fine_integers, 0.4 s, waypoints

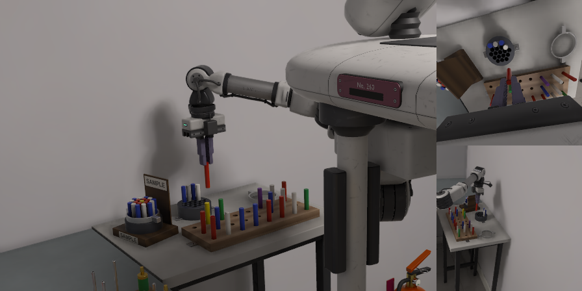R 796 140 166, -1 0 -100, 19 -98 -1, 10. Camera -629 677 576, 90 -36 -24, -39 -92 -6
79580,14027,16601,-31227,-3013,210,1024

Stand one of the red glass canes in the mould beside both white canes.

85341,16393,16646,-31256,-3029,46,24
